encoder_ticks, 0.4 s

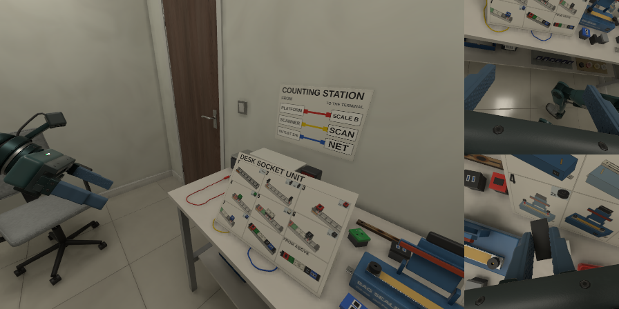R joints 45 132 -73 103 -60 39 -9, 235 -671 226, 42 -20 -89, -41 -91 1, 20. L joints 58 58 -27 102 -68 90 -17, 455 224 342, 15 -74 -66, -89 -40 24, 110. Torso joints 402. Base. Camera 121 -9 564, 91 -8 -41, -9 -100 0
2556,3555,1219,3214,1363,2496,1947,20,2713,2704,1740,3209,1274,3066,1854,110,402,0,0,2048

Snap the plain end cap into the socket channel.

2554,3555,1220,3215,1361,2496,1949,14,2713,2704,1740,3208,1274,3066,1853,110,402,-113,0,1990
